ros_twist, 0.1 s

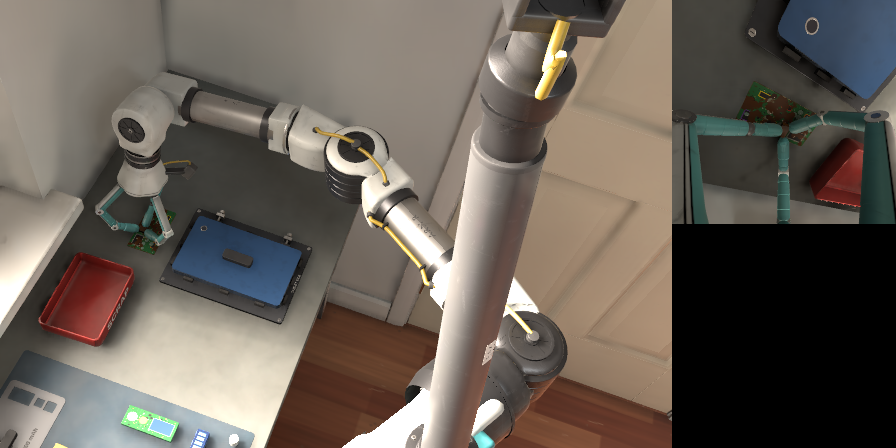R 721 23 766, -10 15 -98, -54 82 18, 12, tips 0 -9 166, 13 7 167, -12 6 168. Camera -29 344 2037, 37 -42 -83, -62 -77 11

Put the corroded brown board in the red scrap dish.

twist: {linear: {x: 0.002, y: -0.001, z: 0.016}, angular: {x: 0.00, y: 0.00, z: 0.00}}
gripper: {position: 0.000}
thumb: {thumb_x: 0.000, thumb_y: 0.000, thumb_z: 0.000}
index: {index_x: 0.000, index_y: 0.000, index_z: 0.000}
middle: {middle_x: 0.000, middle_y: 0.000, middle_z: 0.000}
